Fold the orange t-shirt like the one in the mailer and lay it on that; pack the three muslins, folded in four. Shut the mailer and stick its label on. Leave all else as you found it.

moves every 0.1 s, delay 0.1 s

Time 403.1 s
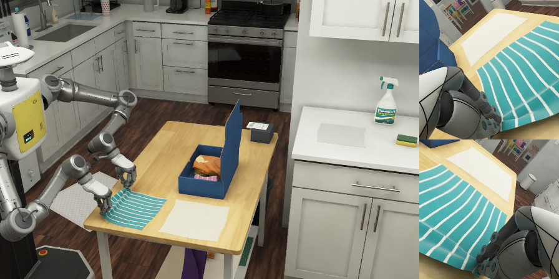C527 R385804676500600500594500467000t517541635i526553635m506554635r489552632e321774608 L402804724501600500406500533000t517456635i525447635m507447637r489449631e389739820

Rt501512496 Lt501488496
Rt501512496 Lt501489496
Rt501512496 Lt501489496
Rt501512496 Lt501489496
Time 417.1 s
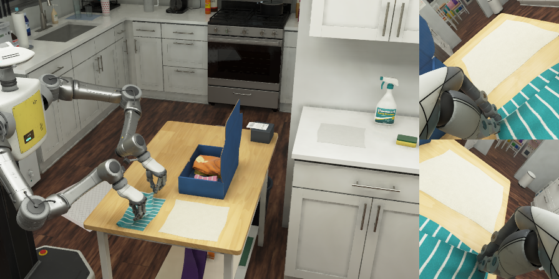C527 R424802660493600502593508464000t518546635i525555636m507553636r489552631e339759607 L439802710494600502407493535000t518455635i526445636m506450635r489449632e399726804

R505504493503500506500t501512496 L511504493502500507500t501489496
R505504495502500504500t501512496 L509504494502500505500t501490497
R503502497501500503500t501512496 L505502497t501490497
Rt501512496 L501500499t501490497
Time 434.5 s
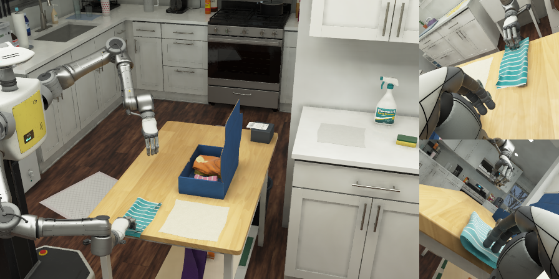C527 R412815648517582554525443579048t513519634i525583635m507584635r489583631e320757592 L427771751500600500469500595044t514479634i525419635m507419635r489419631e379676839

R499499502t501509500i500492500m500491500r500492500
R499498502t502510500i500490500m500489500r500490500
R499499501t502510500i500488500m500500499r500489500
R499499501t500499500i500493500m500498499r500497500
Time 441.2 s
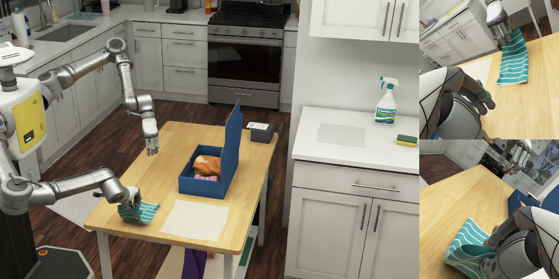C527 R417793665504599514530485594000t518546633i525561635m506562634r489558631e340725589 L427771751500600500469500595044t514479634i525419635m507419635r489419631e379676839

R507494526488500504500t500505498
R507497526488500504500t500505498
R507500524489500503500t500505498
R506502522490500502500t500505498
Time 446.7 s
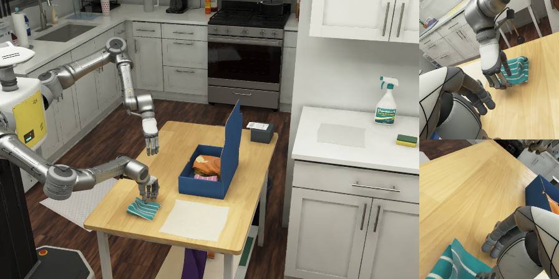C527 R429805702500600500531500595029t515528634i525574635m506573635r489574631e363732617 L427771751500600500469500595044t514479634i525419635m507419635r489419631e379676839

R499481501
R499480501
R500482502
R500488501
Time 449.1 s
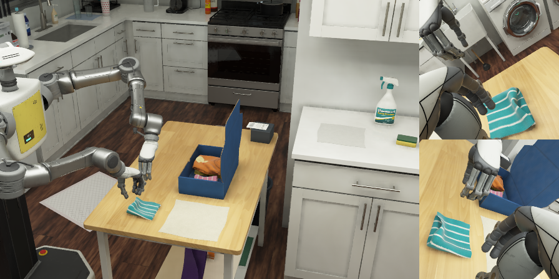C527 R418769652500600500568500573029t515528634i525574635m506573635r489574631e331707581 L427781706499600499518501598044t514479634i525419635m507419635r489419631e401693803

R489492464500506500500e477490488 L495513466499508500500
R488494463500506500500e476489489 L494514466499508499500
R488494463500506500500e476489490 L494514466498507499500
R489495465500505500500 L494514468498507500500
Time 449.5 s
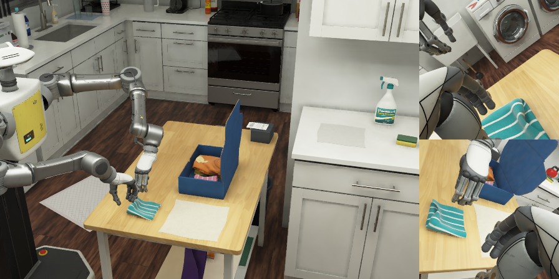C527 R414767636500600501575499567029t515528634i525574635m506573635r489574631e320702576 L425788691499600498529502596044t514479634i525419635m507419635r489419631e404702790

R490496469499505501500 L494512470499507500500
R492498475499504501500 L494511477499505500500
R493499482500503500500 L495508483499504499500e499510480
R496499491500502500500 L497503492
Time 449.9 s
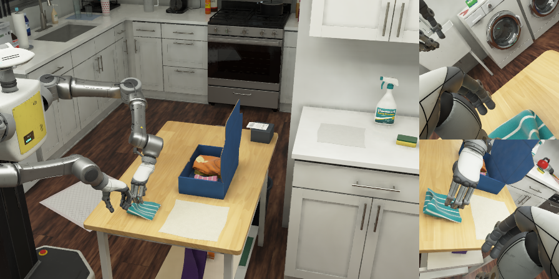C527 R410767625500600501578500562029t515528634i525574635m506573635r489574631e312699573 L423793681498600497537504593044t514479634i525419635m507419635r489419631e405709779

R498498498 L498500498
hold
hold
hold
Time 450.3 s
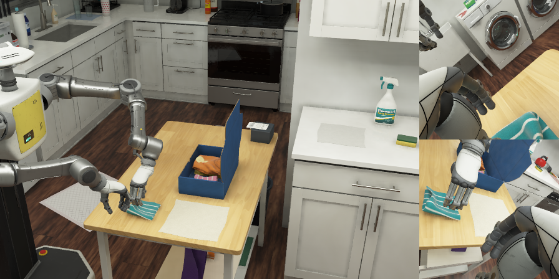C527 R410766624500600500579500561029t515528634i525574635m506573635r489574631e312699573 L423793680499600497537504593044t514479634i525419635m507419635r489419631e405709778

hold
R499499502
R499499503
hold
hold
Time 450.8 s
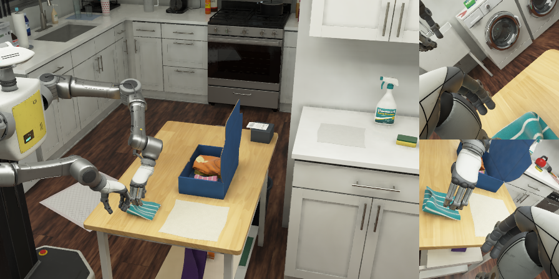C527 R410766624500600500579500561029t515528634i525574635m506573635r489574631e312699573 L423793680499600497537504593044t514479634i525419635m507419635r489419631e405709778

hold
L499505500
L499512500
L498519500
L498523499
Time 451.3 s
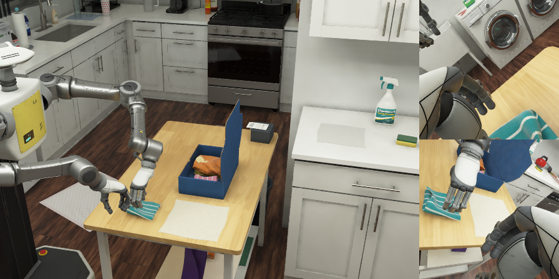C527 R410766624500600500579500561029t515528634i525574635m506573635r489574631e312699573 L423798679499600497537504593044t514479634i525419635m507419635r489419631e404713777

L498526500
L498525500
L499521501e497516492
L499515501
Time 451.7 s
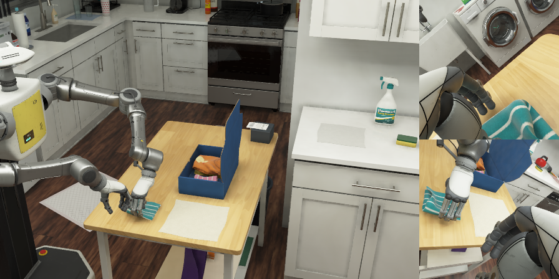C527 R410766624500600500579500561029t515528634i525574635m506573635r489574631e312699573 L422809679498600497537504593044t514479634i525419635m507419635r489419631e403720775

L498507501
hold
L499502501
hold
hold
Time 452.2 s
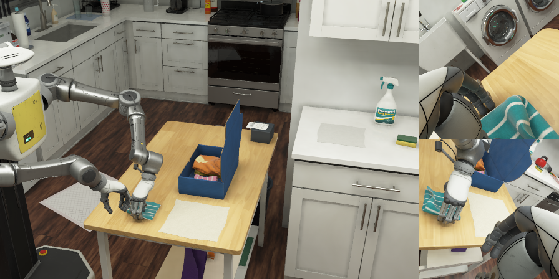C527 R410766624500600500579500561029t515528634i525574635m506573635r489574631e312699573 L422810679499600497537503593044t514479634i525419635m507419635r489419631e403721774

L499501503t500498500i500501500m500502500r500502500
L500501504t501495500i500504500m500505500r500505500
L500501505r500505500
L500501505i500504500m500505500r500505500
L500501505t500497500i500504500m500505500r500505500
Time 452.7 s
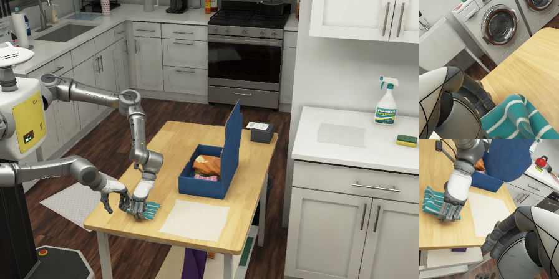C527 R410766624500600500579500561029t515528634i525574635m506573635r489574631e312699573 L423810680499600497537503593035t514475634i525423635m507424635r489424631e403721775

L500501505i500504500m500505500r500505500
L499501505t500498501i500504500m500505500r500505500
L499501505t500499501i500504500m500505500r500505500
L500501505t500498501i500504500m500505500r500505500
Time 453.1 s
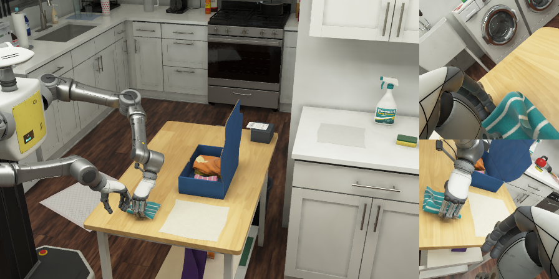C527 R410766624500600500579500561029t515528634i525574635m506573635r489574631e312699573 L424810681499600497537503593025t515470634i525428635m507430635r489430631e403721776

L500501506t500497500i500504500m500505500r500505500
L500501506t500497500i500504500m500505500r500505500
L500501505t500498501i500504501m500505500r500505500
L499501504t500498501i500504500m500506500r500505500
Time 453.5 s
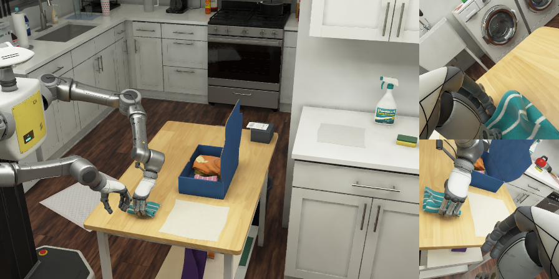C527 R410766624500600500579500561029t515528634i525574635m506573635r489574631e312699573 L424810682499600497537504593015t516466634i525433635m507436636r489436631e403721777

Lt500497501i500506500m500506500r500505500
Lt501496500i500507499m500506499r500505500
Lt501495500i500506500m500506499r500505500
Lt501494500i500506500m500506500r500505500
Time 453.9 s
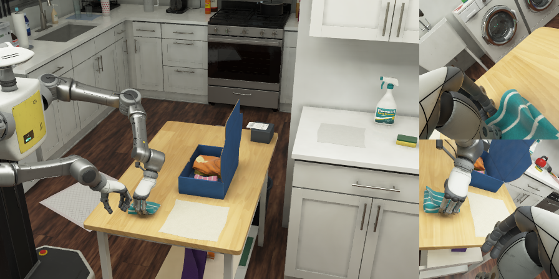C527 R410766624500600500579500561029t515528634i525574635m506573635r489574631e312699573 L424810683499600496537504593007t516463635i525439636m507442636r489443632e403721778

Lt500498499i500506499m500506499r500505500
Li500508499m499502499
Lt501494499i499505499m499503499
Lt502488498i499505498m499504498
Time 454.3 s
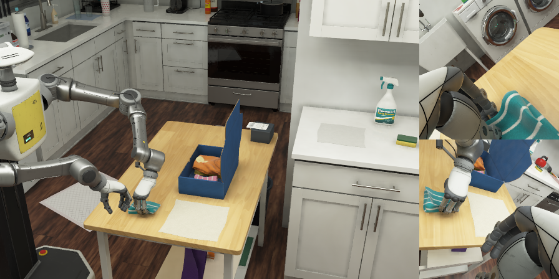C527 R410766624500600500579500561029t515528634i525574635m506573635r489574631e312699573 L424810683499600496537504593005t516464635i526443636m507444636r489448632e403721778

Lt502484496i498506497m500506497
Lt502484495i498507497
Lt502485495
L499502502t502485495
L499497503501500500500t502485496
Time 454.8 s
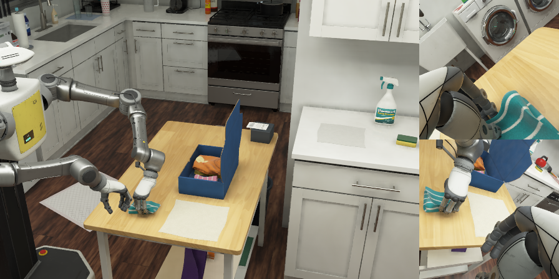C527 R410766624500600500579500561029t515528634i525574635m506573635r489574631e312699573 L424810683499600496537504593003t516462635i525443636m507443636r489448632e403721778

L499491504t502485496
L500487503501500500500t502486496
L500485503501500499500t502486496e502488498
L499484503502500499500t502486496
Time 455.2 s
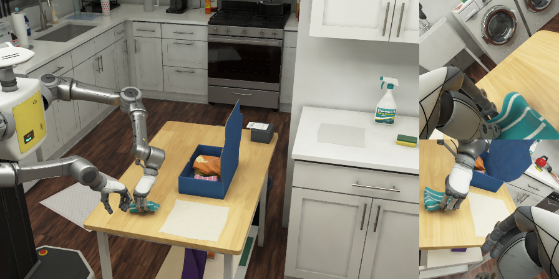C527 R410766624500600500579500561029t515528634i525574635m506573635r489574631e312699573 L424806684499600498537502593002t517461635i525443636m507444636r489448632e404717779

L500485503t502486496
L499491502t502486496
Lt502486496
Lt502486496
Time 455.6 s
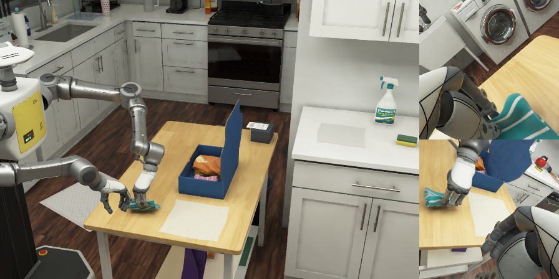C527 R410766624500600500579500561029t515528634i525574635m506573635r489574631e312699573 L424802684500600500537500593002t517461635i525443636m507444636r489448632e404714779

Lt502486495
Lt502486495
Lt502486495
Lt502486496
Lt501486496
Lt502486496
L500497502t502486496
R501499503 L500490504500497500500t502486496
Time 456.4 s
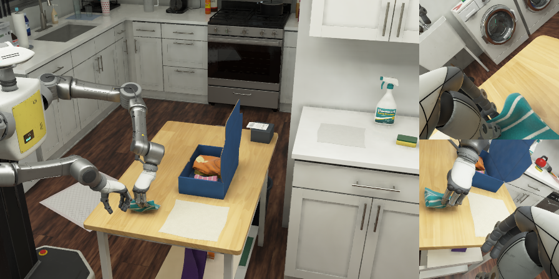C527 R410766624500600500579500561029t515528634i525574635m506573635r489574631e312699573 L425802684500600500537500593001t517461635i525443636m507444636r489448632e404714779

R502499505500501500500 L500482506500494500500t502486496
R504498507500502500500 L502475508500492500500t502486496
R505498508500503500500 L503471510500490500500t502486495e501472511
R507499509500503500500 L505467511500489500500t502486495e500466510
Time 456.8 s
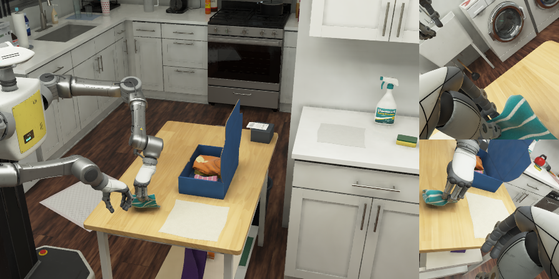C527 R412766626499600501580500559029t515528634i525574635m506573635r489574631e314699574 L426792687500600500526500596001t517461635i525443636m507444636r489448632e405704784

R507499509499503499500 L505467512500488500500t502486495
R507499509499503499500 L506469513500488500500t501486496
R507498509500503500500 L507470514500487500500t501486496
R507499509500503500500 L508474514500487500500t501486496
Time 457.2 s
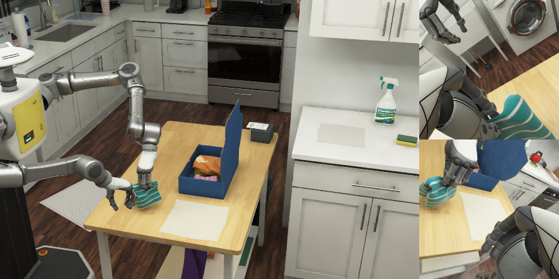C527 R415766630500600500583500556029t515528634i525574635m506573635r489574631e318701575 L429779692500600500508500600001t517461635i525443636m507444636r489448632e403689790

R508499509500503500500 L509476514500487500500t502486496
R508500508 L510478514500486500500t502486496e493469503
R508501509500502499500 L512478515500485500500t502486496
R507500508500502499500 L514478515500485500500t502486496
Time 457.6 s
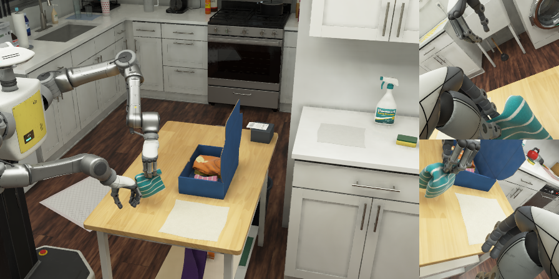C527 R419767633500600500585500553029t515528634i525574635m506573635r489574631e322703576 L434770698500600500488500599001t517461635i525443636m507444636r489448632e400674792

R507501509500502500500 L516479516501485500500t502486495
R508501509499502500500 L518481516501485500500t502486495
R509501508499502500500 L519482516500485499500t502487495
R509501509500502499500 L519484516500485499500t501487496e495489505
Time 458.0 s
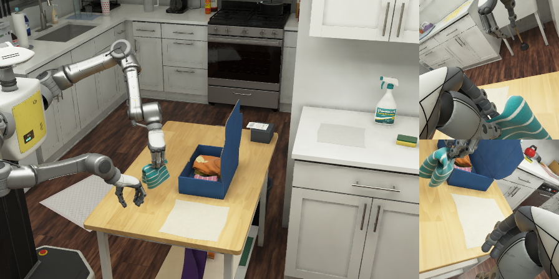C527 R423767636499600500586501550029t515528634i525574635m506573635r489574631e326705578 L442762704500600500466500594001t517461635i525443636m507444636r489448632e396663792

R508501509500502499500 L519486517500485499500t501487496e498498510
R508502509500502500500 L520489518500485500500t501487496e500506513
R509501509500502500500 L521491518500485500500t501486496e501510514
R510501509 L521495518500485500500t501486496e502511511
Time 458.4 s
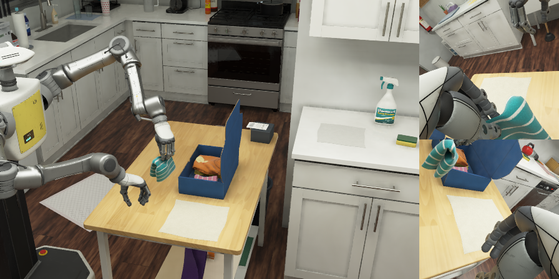C527 R427768639499600500588500548029t515528634i525574635m506573635r489574631e330707581 L451757711499600500446500584001t517461635i525443636m507444636r489448632e395664798

R510501510500502499500 L521497518500485499500t501486496e502507506
R510501510 L521499519500485499500t501487496e502507504
R510501510500502500500 L522499519500485499500t501487496e502507502
R511501510499502500500 L523499519500485500500t501487496
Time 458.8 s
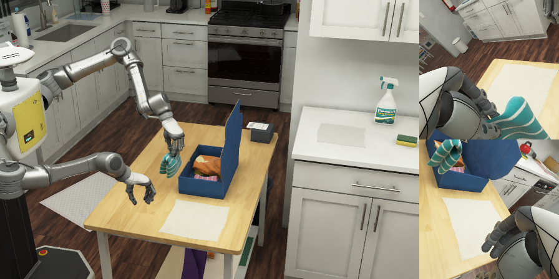C527 R432769643500600501589500545029t515528634i525574635m506573635r489574631e335709584 L461756719500600500429500570001t517461635i525443636m507444636r489448632e395666801

R511501511499502500500 L524499520500484500500t501487496
R511501511500502500500 L525500520500485499500t501487496
R512501511500502499500 L526500521500485499500t501487496
R512500511500502499500 L526500521500485499500t501487496
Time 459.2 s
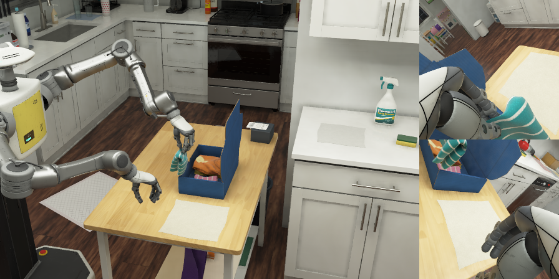C527 R437770647499600500590500543029t515528634i525574635m506573635r489574631e341712587 L472757727500600500415500552001t517461635i525443636m507444636r489448632e396669802

R512500511500503499500 L526500521500485499500t501487496
R511501511 L525501520500486499500t501487496e505507490
R510501509500502500500 L522501518501487500500t501487496
R508501507 L518500513501490500500t501487496
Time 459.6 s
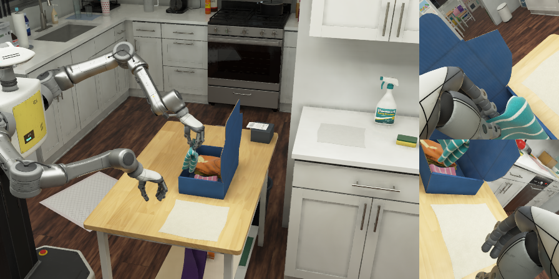C527 R443771652499600500592500539029t515528634i525574635m506573635r489574631e346713592 L484757736499600500405499532001t517461635i525443636m507444636r489448632e397671800

R505500505 L512500510500493499500t501487496
L505500506t501487496
L500499502t501487496
Lt501487496
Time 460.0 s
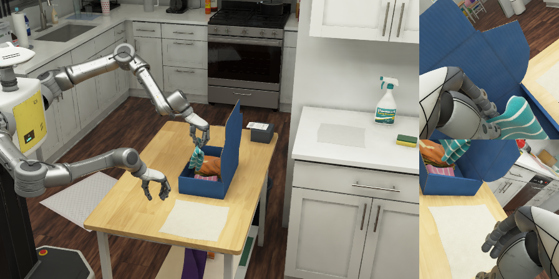C527 R444771653500600500592500539029t515528634i525574635m506573635r489574631e347714593 L487758738500600500404500528001t517461635i525443636m507444636r489448632e398672799

R499499500 Lt501487496
Lt501487496
Lt501487496
Lt501487496
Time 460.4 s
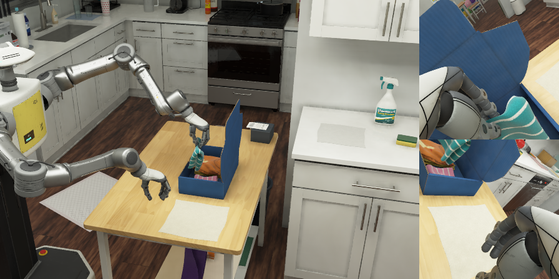C527 R444771653500600500592500539029t515528634i525574635m506573635r489574631e347714593 L487758738500600500404500528001t517461635i525443636m507444636r489448632e398672799

R499499500 L498499501t501487496
Lt501487496
Lt501487496
Lt501487496
Lt501487496
L498502501t501487496
L497506501t501487496
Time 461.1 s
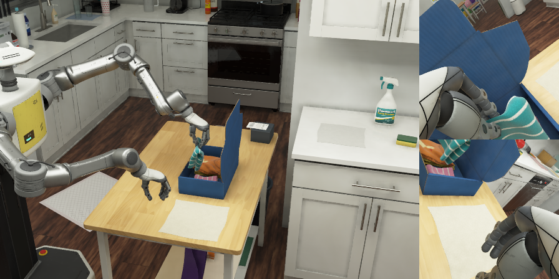C527 R444771653500600500592500539029t515528634i525574635m506573635r489574631e347714593 L487758738500600500404500528001t517461635i525443636m507444636r489448632e398673799

L496511502t501487496
L495515502t501487496
L495518502t501487496
L496518502t501487496
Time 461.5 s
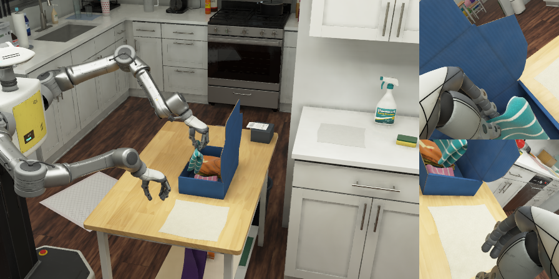C527 R444771653500600500592500539029t515528634i525574635m506573635r489574631e347714593 L485763738500600500404500528001t517461635i525443636m507444636r489448632e399676800

L496519502t501487496
L497518502t501487496e504513496
L497518501t501487496
L498517501t501487496
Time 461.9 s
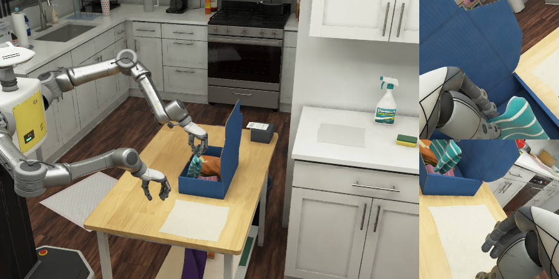C527 R444771653500600500592500539029t515528634i525574635m506573635r489574631e347714593 L485771739500600500404500528001t517461635i525443636m507444636r489448632e400681801

L499517501t501487496
L499518501500500499500t501487496
L502517500499500497500t501487496
L507516499499499496500t501487496
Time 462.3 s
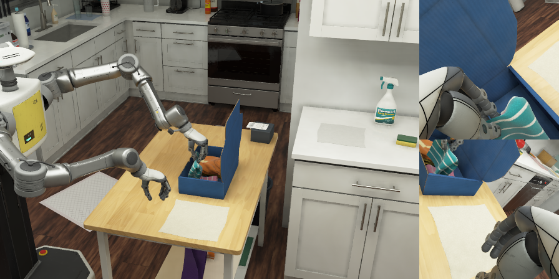C527 R444771653500600500592500539029t515528634i525574635m506573635r489574631e347714593 L485779739501600500404501528001t517461635i525443636m507444636r489448632e401688801

L510515498498500496500t501487496
L511514497498500496500t501487496
L512513498499500496500t501487496
L512512498499500496500t501487496
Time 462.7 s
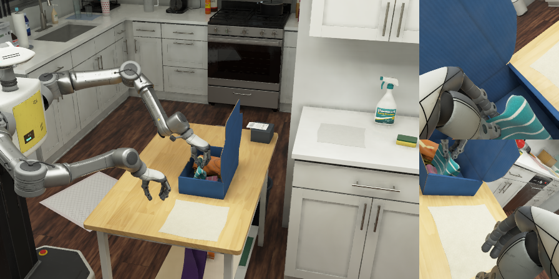C527 R444771653500600500592500539029t515528634i525574635m506573635r489574631e347714593 L490786738506600498404507528001t517461635i525443636m507444636r489448632e403697799

L513511497499500496500t501487496
L513511498499500496500t501487496e504518484
L512512497499500496500t501487496e502519484
L512512497499500496500t501487496e501525487
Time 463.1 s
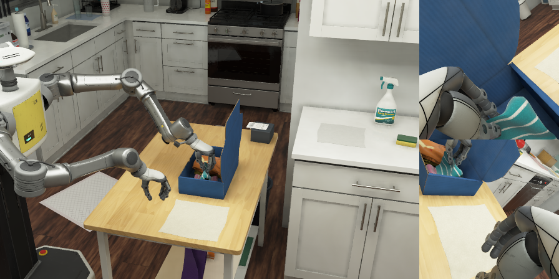C527 R444771653500600500592500539029t515528634i525574635m506573635r489574631e347714593 L497792737512599497405512528001t517461635i525443636m507444636r489448632e404704795

L510513497499500497500t501487496
L508513499499500497500t501487496
R499499501 L506510499499500497500t501487496
L504508499499499497500t501487496
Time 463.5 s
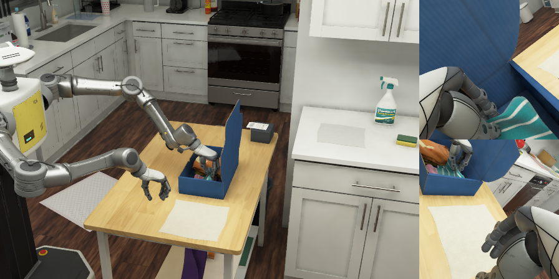C527 R444771653500600500592500539029t515528634i525574635m506573635r489574631e347714593 L501797736515599496405515528001t517461635i525443636m507444636r489448632e404713792

L502505499t501487496
Lt501487496
Lt501487496
Lt501487496
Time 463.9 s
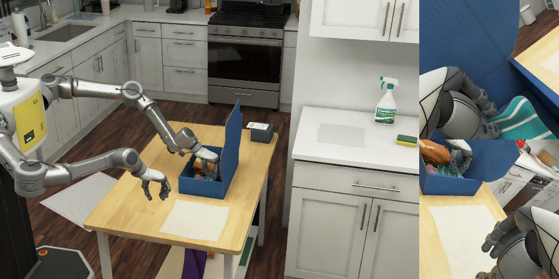C527 R444771653500600500592500539029t515528634i525574635m506573635r489574631e347714593 L502799735517598495405517527001t517461635i525443636m507444636r489448632e403715791

Lt501487496
Lt501487496
L498501501t501487496
L499506501499500498500t501487496
L499511500499500497500t501487496
L499514500499500497500t501487496
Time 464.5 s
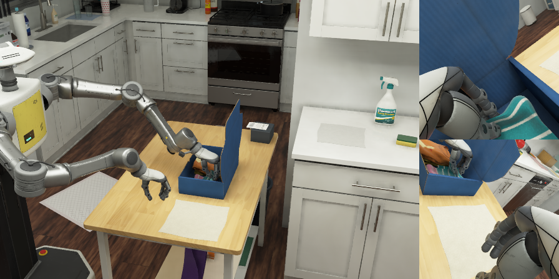C527 R444771653500600500592500539029t515528634i525574635m506573635r489574631e347714593 L503801735518598495406519527001t517461635i525443636m507444636r489448632e403719791

L499512500499500497500t501487496
L498508501t501487496
Lt501487496
Lt501487496
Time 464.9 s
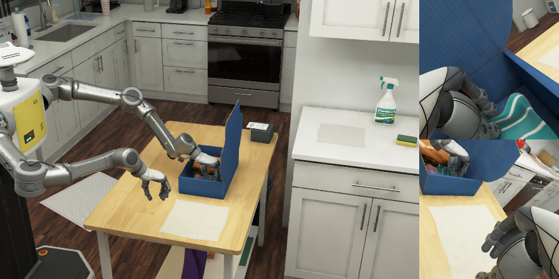C527 R444771653500600500592500539029t515528634i525574635m506573635r489574631e347714593 L503805735521598494406522526001t517461635i525443636m507443636r489448632e402725792

Lt501487496
L499499501500500499500t501487496
L501499500t501493498i500501499m499500499r500494500
L502499499499500498500t499503499i500492500m499492499r500490500
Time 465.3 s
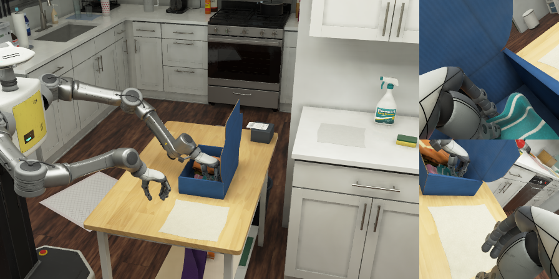C527 R444771653500600500592500539029t515528634i525574635m506573635r489574631e347714593 L504805735522597494406523527002t517460635i525442636m507443636r489447632e402725791

L502499499t499508499i500488499m500487499r500486500
L502499500499500498500t498509499i500489499m500488499r500491499
L502499499t499506500i500494500m500494500r500491500
L502499499500500498500m500499500r500495500
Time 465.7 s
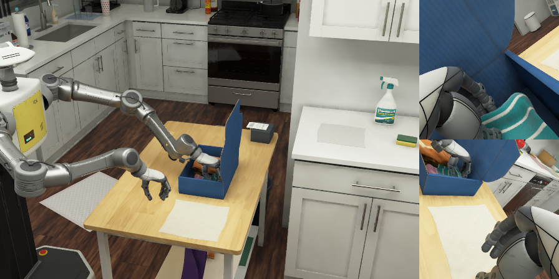C527 R444771653500600500592500539029t515528634i525574635m506573635r489574631e347714593 L506805734524597493407525526022t515468634i525430635m507430635r489433631e401728790

L502499499500500498500
L502499500499500498500
Lt500499500
hold
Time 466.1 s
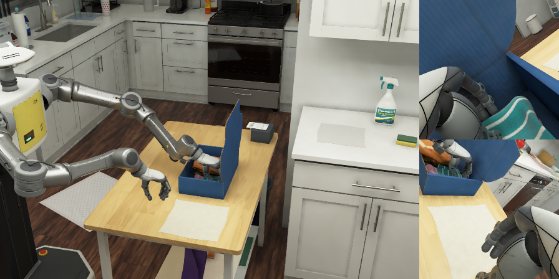C527 R444771653500600500592500539029t515528634i525574635m506573635r489574631e347714593 L507805734526596492408528526023t515469634i525430635m507430635r489430631e401730789

L498499501
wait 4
L497498501
hold
hold
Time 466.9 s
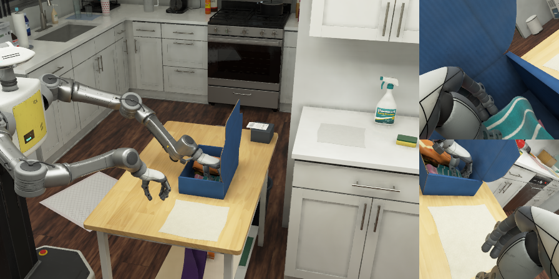C527 R444771653500600500592500539029t515528634i525574635m506573635r489574631e347714593 L507805734527596492408528526022t515468634i525430635m507430635r489430631e401730790

hold
L498493501501500501500
L497486501501500502500
L496477501501500503500
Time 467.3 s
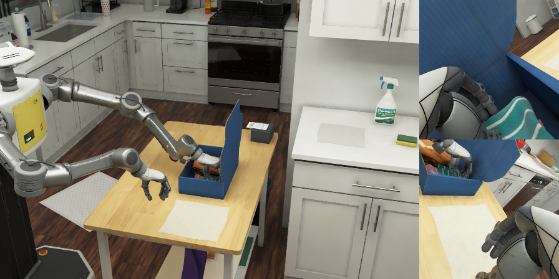C527 R444771653500600500592500539029t515528634i525574635m506573635r489574631e347714593 L507804734526596493407527527022t515468634i525430635m507430635r489430631e401726790

L495473501501500504500e508465496
L493471501502500506500e508456491
L491471501502500508500e505454489
L486471502503500509500e504455490
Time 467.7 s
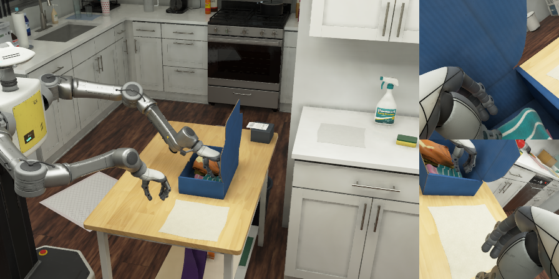C527 R444771653500600500592500539029t515528634i525574635m506573635r489574631e347714593 L505792734518598495406519527022t515468634i525430635m507430635r489430631e404710790

L482473503503500510500
L478476503503500510500
L476479502503500509500
L478483502503500507500
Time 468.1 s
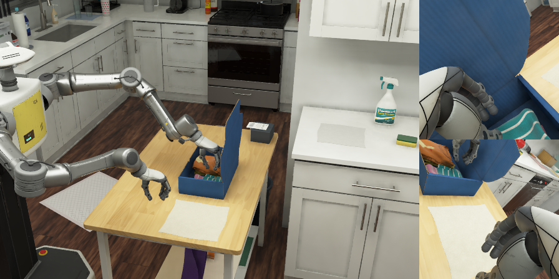C527 R444771653500600500592500539029t515528634i525574635m506573635r489574631e347714593 L498783735507600497404507527022t515468634i525430635m507430635r489430631e404692790

L483489501502500505500
L490494501501500503500
L495497500501500502500
hold
